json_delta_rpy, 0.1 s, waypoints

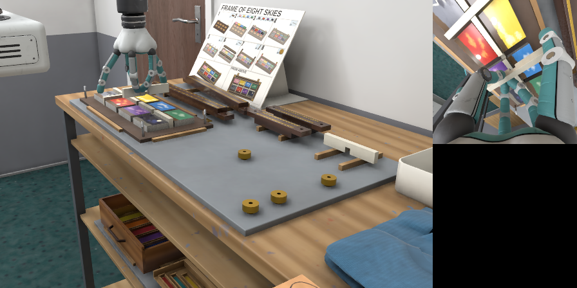R 451 214 93, 0 0 -100, 2 -100 0, 8, tips 0 -12 146, 89 -29 145, 7 10 146, -7 10 146, -90 -29 145. Base. Camera -13 -855 369, 51 78 -36, 83 -55 0

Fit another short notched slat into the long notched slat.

{"arm": {"position": {"x": -9.8, "y": 27.7, "z": -19.4}, "rotation": {"roll": 0.4, "pitch": 0.1, "yaw": -2.5}, "grip": 0.00, "thumb": {"thumb_x": 0.0, "thumb_y": 12.1, "thumb_z": -7.4}, "index": {"index_x": 1.0, "index_y": 0.0, "index_z": 0.0}, "middle": {"middle_x": -5.4, "middle_y": -9.5, "middle_z": -5.8}, "ring": {"ring_x": 4.2, "ring_y": -9.0, "ring_z": -5.1}, "little": {"little_x": -0.8, "little_y": 0.1, "little_z": 0.1}}, "base": {"forward": 0.1, "left": -0.2, "turn_left": 0.0}}
